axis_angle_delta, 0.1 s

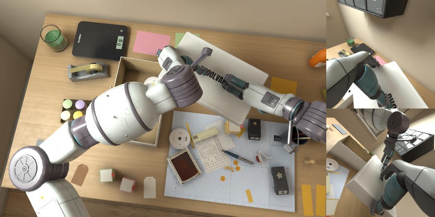R 764 -31 221, 43 16 -89, 30 90 31, 105, tips 21 -4 153, 30 121 154, 6 120 154. L 852 161 222, 36 -45 -82, -53 -82 22, 118, tips 22 11 153, 30 -128 154, 6 -128 154. Camera 479 194 1026, 24 3 -97, 12 -99 0

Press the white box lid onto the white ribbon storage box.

right position: -2.5 4.3 0.6; rotation: 0.06 -0.05 -1.00 9.5; gripper: 9.0; thumb: 0.0 0.6 0.1; middle: 0.0 -0.1 0.0
left position: 0.5 2.4 0.5; rotation: -0.05 -0.01 -1.00 10.0; gripper: 11.5; thumb: 0.0 -0.1 0.0; index: 0.0 0.4 0.1; middle: 0.0 0.3 0.0
